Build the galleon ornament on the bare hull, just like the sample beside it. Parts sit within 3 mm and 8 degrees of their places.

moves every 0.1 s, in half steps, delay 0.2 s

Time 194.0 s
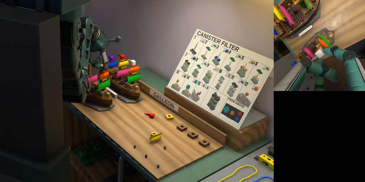C528 R473668626515598515457520412026t500530607i517510651m488507650e454662555

R500502500
hold
Rt500500499i502501500m497501500
hold
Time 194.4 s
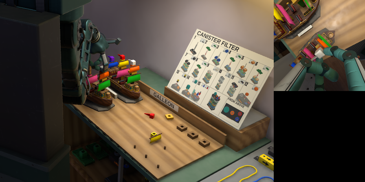C528 R473669626515598515457520412025t500530607i517510651m489507650e454662554

Ri502501500
Ri503501499m497501499
Rt500500501
Ri503502500m497501500
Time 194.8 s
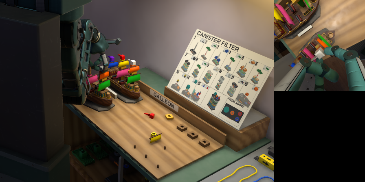C528 R473670626515598515457520412029t500530606i519511651m486508650e454662554

Ri503502501m497502500
Rt500500499m495503501
Ri502501501m495503502
Ri501501501m494503502
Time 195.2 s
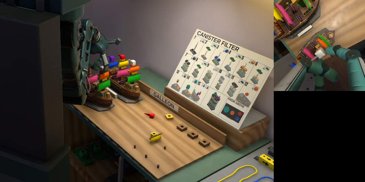C528 R473670626515598515457520412033t500530607i522513651m483510649e454662554

Rt500500501m494503502
Rt500500501m495503502
hold
R500496500
